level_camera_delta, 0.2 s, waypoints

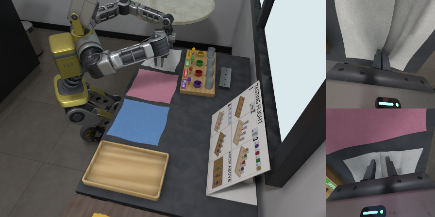R -15 867 1184, 0 100 0, -97 0 24, 28. L 38 872 1360, 0 100 -1, -97 0 24, 2. Base. Camera 1665, 1 73 68, 100 -1 0

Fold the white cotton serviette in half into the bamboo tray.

R498500501500499500500 L500502500502500500499 B499500500
